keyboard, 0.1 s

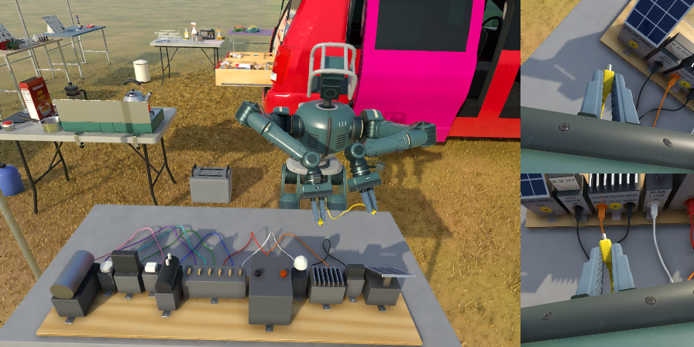R 225 709 863, 13 76 -64, -98 0 -19, 12. L 409 676 882, 27 76 -59, -91 0 -42, 12. Base. Camera 894, 1 52 85, 100 -2 0

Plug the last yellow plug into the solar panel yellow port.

R> f14 s12 e2 x12 L> a1 f18 s16 e3 x12
